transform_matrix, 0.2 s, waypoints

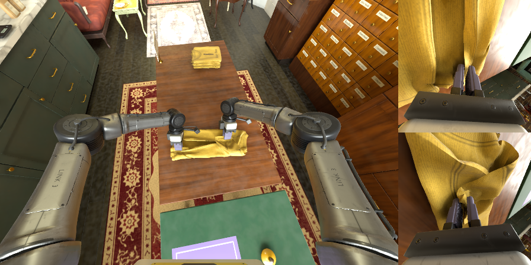R 523 -151 32, -50 -1 -87, -86 -15 50, 13. L 460 108 29, -50 -1 -87, -87 3 50, 8. Base. Head 0 64. Camera 222 0 694, 44 0 -90, 0 -100 0
right matrix: 0.135 -0.856 -0.500 0.523 -0.989 -0.151 -0.009 -0.151 -0.068 0.495 -0.866 0.032; gripper: 0.013
left matrix: -0.019 -0.866 -0.499 0.460 -1.000 0.026 -0.007 0.108 0.018 0.499 -0.867 0.029; gripper: 0.008
base: 0.000 0.000 0.000
head: 0.000 1.118

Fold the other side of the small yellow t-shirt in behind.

right matrix: 0.136 -0.855 -0.500 0.526 -0.989 -0.151 -0.011 -0.151 -0.066 0.495 -0.866 0.036; gripper: 0.020
left matrix: -0.019 -0.866 -0.499 0.461 -1.000 0.025 -0.006 0.108 0.018 0.499 -0.866 0.033; gripper: 0.020
